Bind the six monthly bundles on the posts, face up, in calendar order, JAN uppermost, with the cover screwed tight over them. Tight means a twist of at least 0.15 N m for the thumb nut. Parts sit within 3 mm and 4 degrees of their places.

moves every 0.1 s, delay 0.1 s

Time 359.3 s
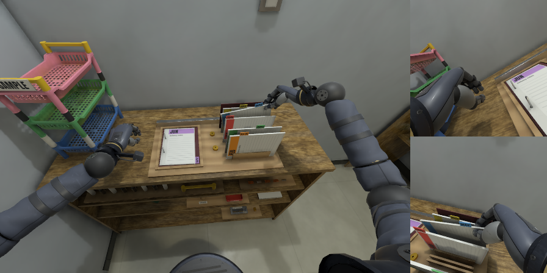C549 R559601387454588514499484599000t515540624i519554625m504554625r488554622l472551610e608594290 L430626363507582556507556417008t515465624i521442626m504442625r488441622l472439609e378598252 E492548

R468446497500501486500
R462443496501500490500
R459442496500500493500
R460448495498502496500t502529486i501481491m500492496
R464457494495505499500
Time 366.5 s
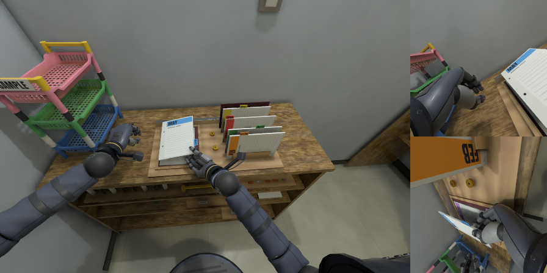C549 R486632351429486569511595530000t516538625i527552625m504553625r488550619l472551610e563634249 L430626363508582556507556417008t515465624i521442626m504442625r488441622l472439609e378598252 E492548

R501492500500500502500
R500495500
R500498500501500501500i491485492
hold
Rt501533484i492484492
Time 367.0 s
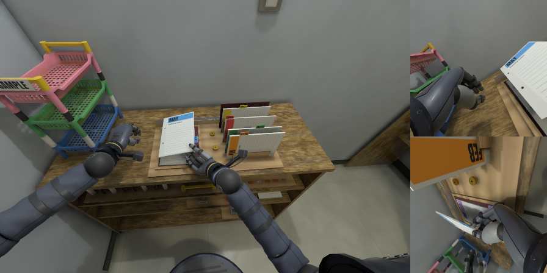C549 R486629351429484569509595531000t516537625i528551624m504552625r488550619l472551610e563634249 L430626363508582556507556417008t515465624i521442626m504442625r488441622l472439609e378598252 E492548

hold
hold
R500501499499499501500t504532484i500484493r501496498e504499503
R499502499498499502500t505532485i502485494e506499505
R499503499497498502500e506499505
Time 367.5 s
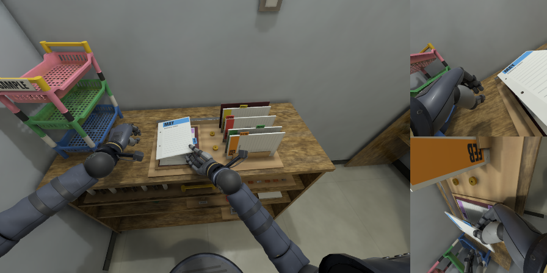C549 R486629351429485568508595530000t514539624i518554625m503553625r488548618l472551610e564634250 L430626363508582556507556417008t515465624i521442626m504442625r488441622l472439609e378598252 E492548

R499504499495498503500
R500504500496498503500t504530485i502483492m501495497r501497499
R500503500497499502500
R500501500499499501500
Ri497482492m501495498
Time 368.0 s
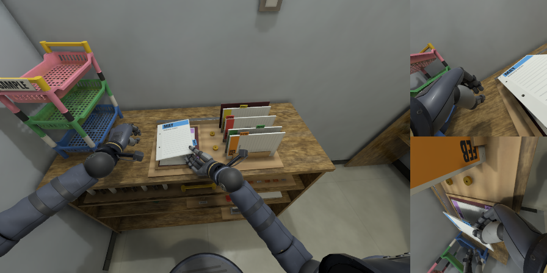C549 R486631351427487567504597523000t516539624i523554625m504553625r489549619l472551610e566633252 L430626363508582556507556417008t515465624i521442626m504442625r488441622l472439609e378598252 E492548

hold
hold
Rt501533484i493483491m500496498r500495497
hold
hold
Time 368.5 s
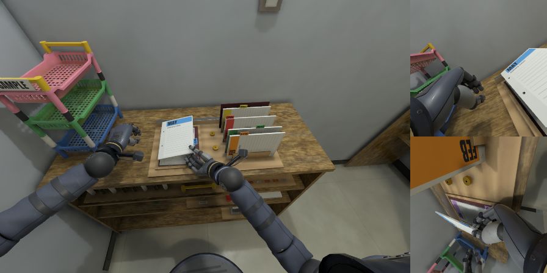C549 R486631351427487567504597523000t516538625i522553625m505552625r488549619l472551610e566633252 L430626363508582556507556417008t515465624i521442626m504442625r488441622l472439609e378598252 E492548

Rt504532484i500484493m500496499
R500500500i501485494
R500500500501501500500i499484493
Ri496482491m500495497
R500500499501501499500t503531485i501483492
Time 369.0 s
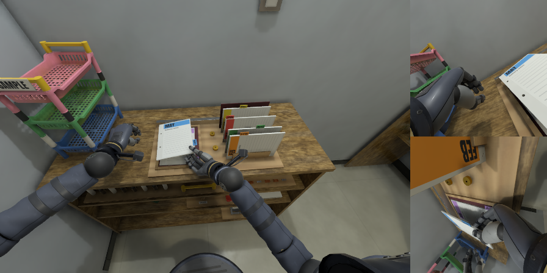C549 R486632351427487567504597524000t515539624i517555625m504553625r488548618l472551610e565633251 L430626363508582556507556417008t515465624i521442626m504442625r488441622l472439609e378598252 E492548

R501501500
R500501500501501499500
R500501500i497482491m500495498
R500502500501500500500
R500503500501500500500
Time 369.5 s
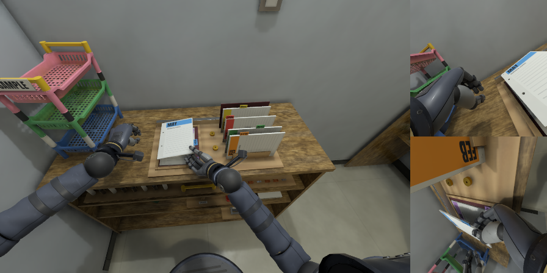C549 R486632351428487568506597525000t515540624i516555625m504553625r488547618l472551610e565634251 L430626363508582556507556417008t515465624i521442626m504442625r488441622l472439609e378598252 E492548

R500505499t503530485i503484494
R500506499
R500505500
R500503500i502482492m501494497r500499499
Re496500496
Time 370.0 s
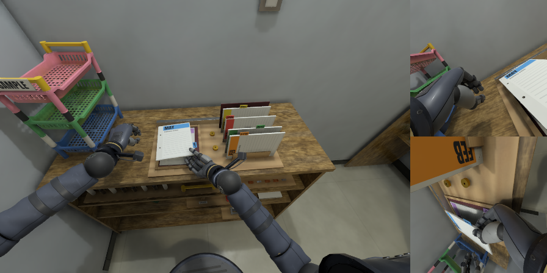C549 R486635351428487568506597525000t515540624i517556625m504553625r488547618l472551610e564634250 L430626363508582556507556417008t515465624i521442626m504442625r488441622l472439609e378598252 E492548

hold
R500500500
Rt502529486
hold
Rr501500500
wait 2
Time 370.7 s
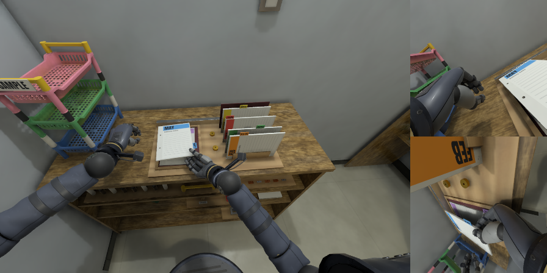C549 R486635351428487568506597525000t515540624i516555625m505553625r489548618l472551610e563634249 L430626363508582556507556417008t515465624i521442626m504442625r488441622l472439609e378598252 E492548

R500497500t501529485i503481492r500501500
R501494500500500501500
R501490500500500503500
R500488500500500503500i493484493
R500489500501500502500
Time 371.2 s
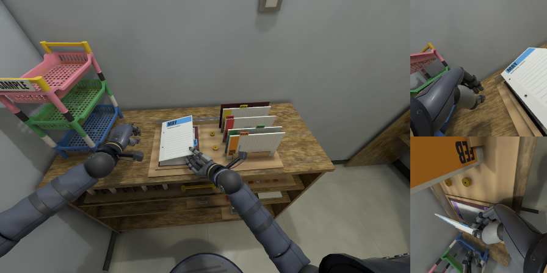C549 R486632351428485568504597525000t515538624i526552625m505553625r489552619l472551610e563634249 L430626363508582556507556417008t515465624i521442626m504442625r488441622l472439609e378598252 E492548

R500492500501500502500
Rt504531485i498485492
hold
hold
Rt506531485
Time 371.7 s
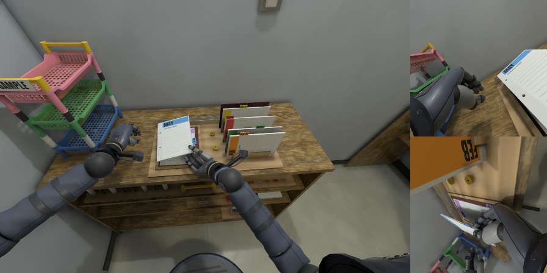C549 R486630351429484568502597525000t513538624i523553625m505554625r489552619l472551610e563634249 L430626363508582556507556417008t515465624i521442626m504442625r488441622l472439609e378598252 E492548

hold
hold
R500500500500502500500
R501501500500503500500
R501501500500505500500
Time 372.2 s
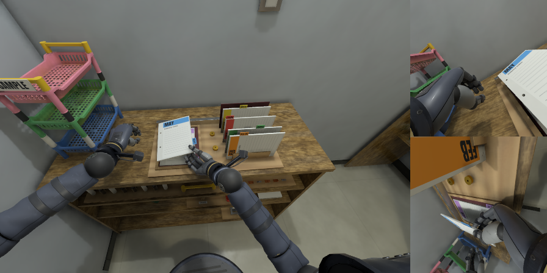C549 R486630351430484570503597525000t514538624i523553625m505554625r489552619l472551610e561634248 L430626363508582556507556417008t515465624i521442626m504442625r488441622l472439609e378598252 E492548

R501502500501506500500t507532485i497484493
R500502500501505499500
R500501500500504499500
R501500500i493483491
R501500500
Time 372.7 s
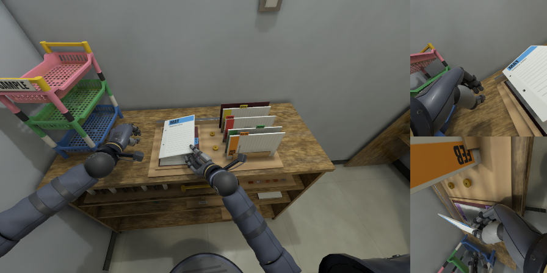C549 R487631351435485575507597524000t516538624i526553625m505554625r489552619l472551610e555635244 L430626363508582556507556417008t515465624i521442626m504442625r488441622l472439609e378598252 E492548

hold
hold
Ri498483492
hold
hold
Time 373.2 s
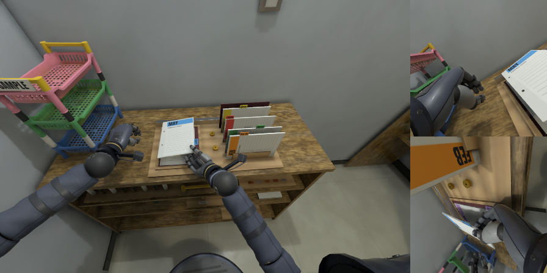C549 R487631351435485575507597524000t516540624i519555625m505554625r489550618l472551610e555635244 L430626363508582556507556417008t515465624i521442626m504442625r488441622l472439609e378598252 E492548

hold
R500500500501500500500t505530485i502483493m500493497
hold
R499500499501500499500
R499500499502500499500t502530485i496481491
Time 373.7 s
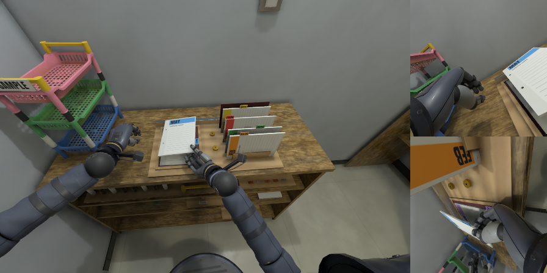C549 R487631351435485575507596525000t518539624i525554625m505554625r489551619l472551610e555635244 L430626363508582556507556417008t515465624i521442626m504442625r488441622l472439609e378598252 E492548

hold
R500501500501500499500
R500501500501500499500
R500500500501500499500
R500500500501500499500
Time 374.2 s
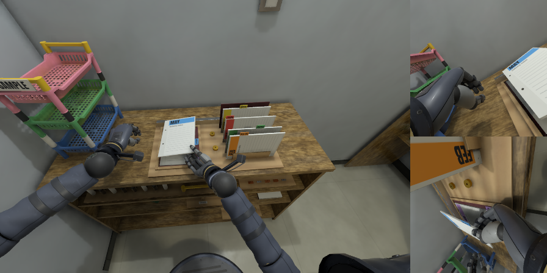C549 R486632351435485575509596527000t518539624i523554625m505553625r489550618l472551610e555635244 L430626363508582556507556417008t515465624i521442626m504442625r488441622l472439609e378598252 E492548

R500501500
R500503500501500500500
R500504499
R500505499501500500500
R500505500
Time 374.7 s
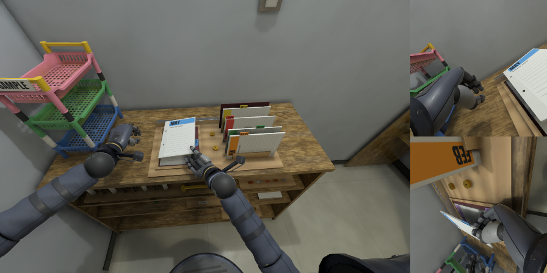C549 R486633351435485574510595528000t518539624i523554625m505553625r489550618l472551610e555635243 L430626363508582556507556417008t515465624i521442626m504442625r488441622l472439609e378598252 E492548

R500504500t500530485r500499500
hold
hold
hold
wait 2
R500497500
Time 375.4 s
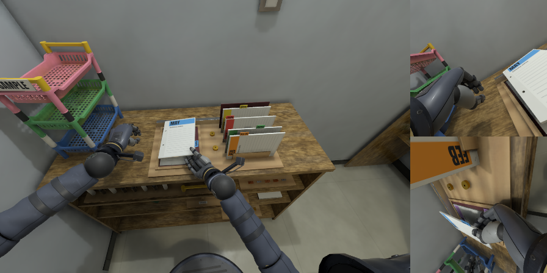C549 R486635351435485574510595528000t518539624i523554625m505553625r489550619l472551610e555635242 L430626363508582556507556417008t515465624i521442626m504442625r488441622l472439609e378598252 E492548

R500494500500500501500
R500490500500500502500
R500488500500500503500
R500490500500500503500
R500493500
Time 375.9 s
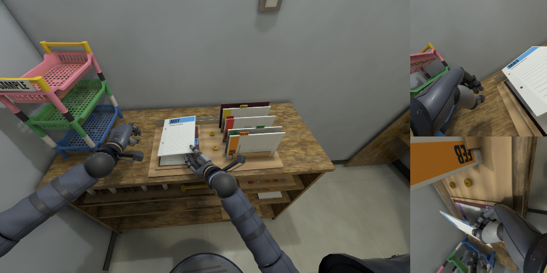C549 R486630351435483574507596528000t517539624i523554625m505553625r489551619l472551610e554635243 L430626363508582556507556417008t515465624i521442626m504442625r488441622l472439609e378598252 E492548

R500496500501500501500
R500498500
hold
Rt499530485m500492496r500498499
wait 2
R500500500500499500500
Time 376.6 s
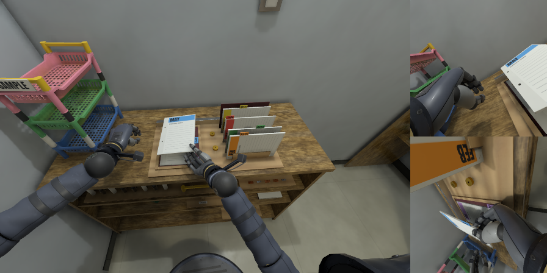C549 R486629351435483574507596528000t517539624i523554625m504553625r488550619l472551610e554635243 L430626363508582556507556417008t515465624i521442626m504442625r488441622l472439609e378598252 E492548

R500501500500498499500
R500502499500496497500
R501504499500495496500
R501503499500496497500
R500501500500498498500
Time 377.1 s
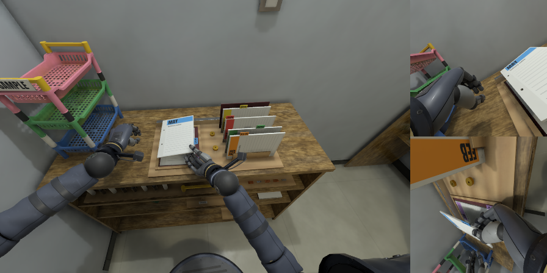C549 R486631351431486571509596528000t517539624i523554625m504553625r488550619l472551610e559634246 L430626363508582556507556417008t515465624i521442626m504442625r488441622l472439609e378598252 E492548

hold
hold
hold
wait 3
R500500499
Rt498530486i497481491
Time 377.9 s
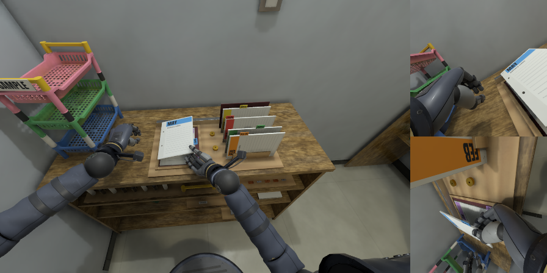C549 R486631351430487570510596528000t517539624i523554625m504553625r488550619l472551610e559634247 L430626363508582556507556417008t515465624i521442626m504442625r488441622l472439609e378598252 E492548

hold
hold
R500500500501500500500t500530485i499482492
R500502500
R500504500
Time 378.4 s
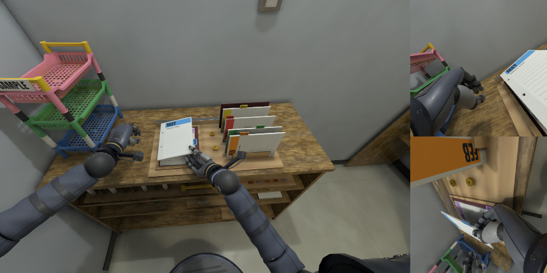C549 R486631351430487570511595528000t516539625i524553625m504553625r488551619l472551610e559634246 L430626363508582556507556417008t515465624i521442626m504442625r488441622l472439609e378598252 E492548

R500505500i494481490
R500506500500500499500i492481490
R500506500
R500505500t503532485i498484493m501492496
R500504500
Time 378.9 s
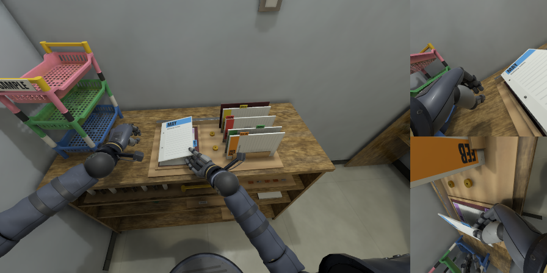C549 R486634351430488570511595528000t513538624i522553625m504553625r488551619l472551610e559634246 L430626363507582556507556417008t515465624i521442626m504442625r488441622l472439609e378598252 E492548

hold
hold
hold
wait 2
R500500500499500500500t504531485i499483492m500493496
R500499500498500499500
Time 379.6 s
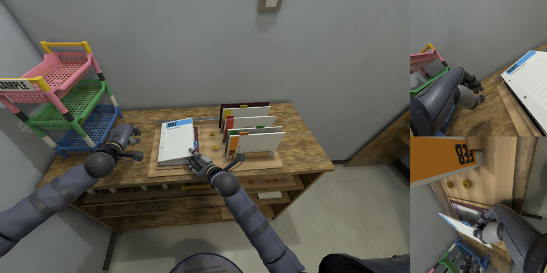C549 R486635351430488570512595527000t514539624i521554625m505553625r488551619l472551610e559634245 L430626363508582556507556417008t515465624i521442626m504442625r488441622l472439609e378598252 E492548

R500499501
Rt504531485i498482491
hold
hold
Rt505531485i501485494
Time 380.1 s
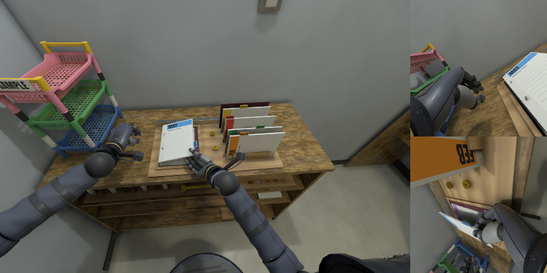C549 R486635351430490570513596526000t514539624i518554625m505553625r488551619l472551610e558634246 L430626363508582556507556417008t515465624i521442626m504442625r488441622l472439609e378598252 E492548

hold
hold
Ri500483492r500499500
hold
Ri498481491
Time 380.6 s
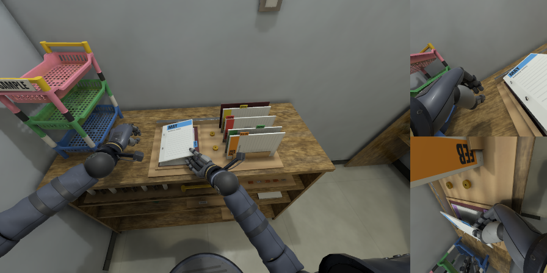C549 R486635351430490570512596526000t516539625i524553625m505553625r488551619l472551610e558634246 L430626363508582556507556417008t515465624i521442626m504442625r488441622l472439609e378598252 E492548

Ri495480490r500498499
hold
Ri498481491m500493497
hold
Rt502524490i499486494m500495498
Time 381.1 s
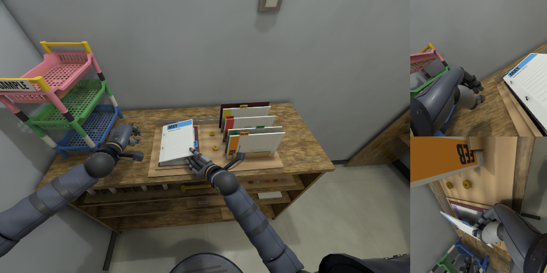C549 R486635351430490570513596526000t515539624i518554625m505553625r488550619l472551610e558634246 L430626363508582556507556417008t515465624i521442626m504442625r488441622l472439609e378598252 E492548

Rt501508497i503495498m500498499r500499500
Rt501499500i503500500m500501500r500501500l500501500
Rt500498500i502502500m500502500r500503500l500503500
Rt499497500i501503500m500504500r500505500l500504500
Rt499497500i501504500m500504500r500505501l500505500
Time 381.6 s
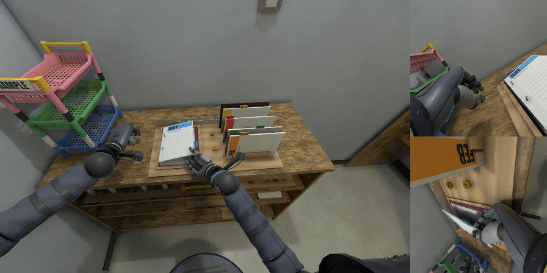C549 R486635351430490570512596526006t516536625i521557626m505555625r488553619l472553610e558634246 L430626363508582556507556417008t515465624i521442626m504442625r488441622l472439609e378598252 E492548

Rt499495499i500506499m500506500r500507502l500511500
Rt499496500i500506500r499507502l500508500
Ri499504500m500504501l500506500
Ri499502500r499505501l500503500
Ri499499500m499502501
Rm499502500r500505501
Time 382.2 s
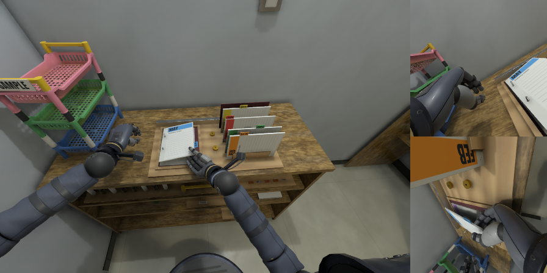C549 R486635351430490570512596526018t515531625i521565625m504562626r487560621l472564610e558634246 L430626363508582556507556417008t515465624i521442626m504442625r488441622l472439609e378598252 E492548

Ri500498500
R500502499498500498500r500505501
R501503499496500496500i501498500e501500506
R502503499493500493500
R502504498491500490500
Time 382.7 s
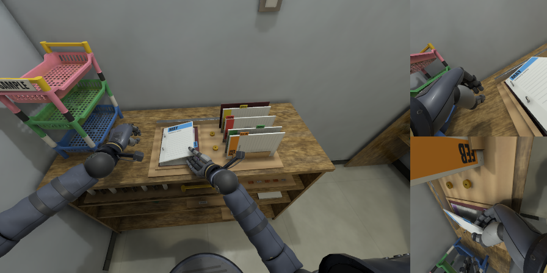C549 R486635351429495571516596523017t515531625i521563626m504562625r488563622l472565610e558634249 L430626363508582556507556417008t515465624i521442626m504442625r488441622l472439609e378598252 E492548

R502504498488500488500i500498500
R502505498486500486500
R502504499485500485500r499500500e487496527
R502503499485500486500i500498499m500502500r500498500
R503502497487500487500r500497500
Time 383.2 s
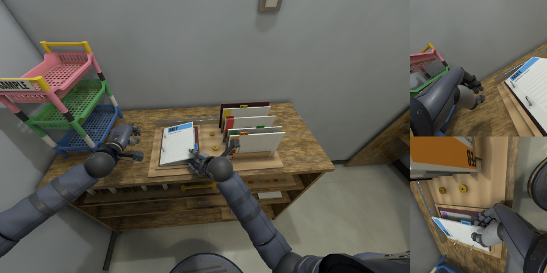C549 R487638350432528568539592500017t515531625i521562626m504562625r487565622l472565610e551633260 L430626363508582556507556417008t515465624i521442626m504442625r488441622l472439609e378598252 E492548

R505500494489499489500
R509498491492499491500m501500500
R513494489496498494500t500504500i499497500m501500500r500497500l500497500
R517487489501495496500t501510497i499497499m500498499r500495500l500495500
R520480492505491497500t501514496i499495499m500496499r500497500l501497500e524500502
